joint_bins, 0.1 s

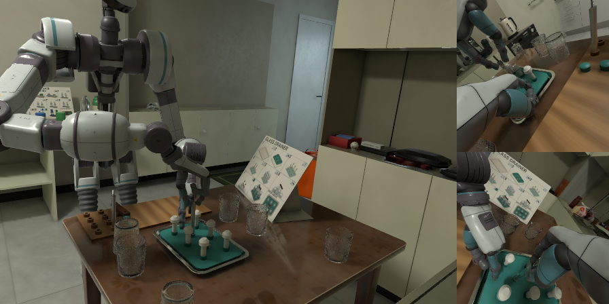R joints 74 27 -81 101 66 -52 -5, 593 133 145, 1 2 -100, 25 97 2, 5, tips 22 40 153, 24 76 155, 9 55 88. L joints -2 19 -7 125 22 -67 -8, 463 175 24, 3 -3 -100, -91 41 -4, 0, tips 45 -95 117, 40 -136 150, 8 -50 80. Torso joints 536. Base. Camera 1494 -330 572, -81 53 -24, 53 85 7

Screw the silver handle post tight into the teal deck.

128 128 128 128 128 128 128 0 124 131 128 131 125 128 128 128 128 128 128 128 128 128 128 128 0 128 128 128 128 128 128 128 128 128 128 128 128 128
